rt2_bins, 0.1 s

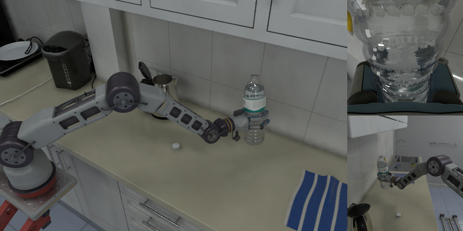R 960 -643 183, 84 -55 0, 54 83 -15, 31, tips 19 -28 144, 18 19 143, -18 19 143, -18 -19 143. Camera -63 -924 983, 64 46 -62, 56 -83 -4

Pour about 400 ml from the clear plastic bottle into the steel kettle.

0 131 144 128 120 132 139 223 128 128 128 128 128 128 128 128 128 128 128 128
